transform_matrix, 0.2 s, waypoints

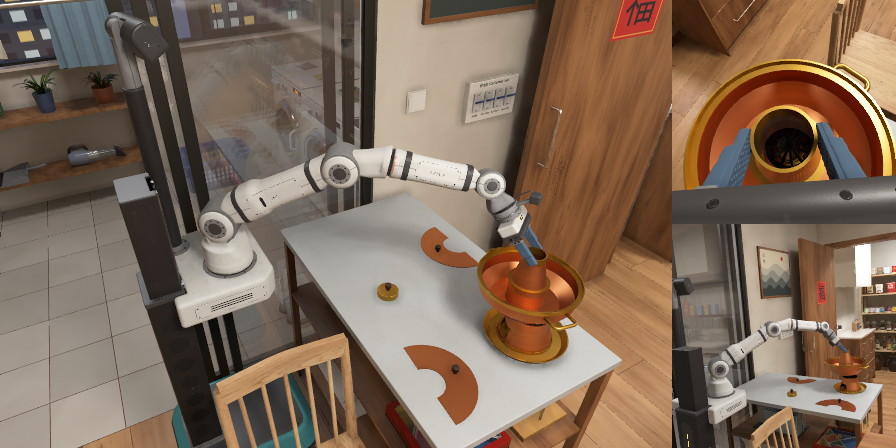R 728 -545 287, 35 -54 -76, -84 -55 0, 58. Base. Camera -158 -1188 1059, 37 74 -56, 89 -46 -2
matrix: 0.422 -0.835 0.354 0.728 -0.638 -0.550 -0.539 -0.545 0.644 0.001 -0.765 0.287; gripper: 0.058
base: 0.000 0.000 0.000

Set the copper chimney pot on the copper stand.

matrix: 0.417 -0.835 0.358 0.731 -0.633 -0.550 -0.545 -0.551 0.652 0.001 -0.758 0.290; gripper: 0.048
